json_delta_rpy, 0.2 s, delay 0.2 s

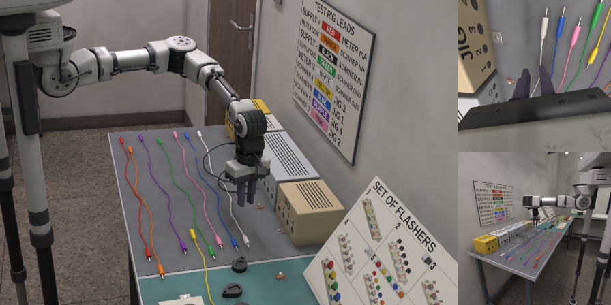R 591 -383 83, 0 0 -100, -100 5 0, 19. Base. Camera -253 -1430 946, 53 71 -47, 82 -58 5

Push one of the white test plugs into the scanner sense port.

{"arm": {"position": {"x": -13.0, "y": -20.9, "z": -0.7}, "rotation": {"roll": -0.1, "pitch": 0.0, "yaw": -6.5}}}
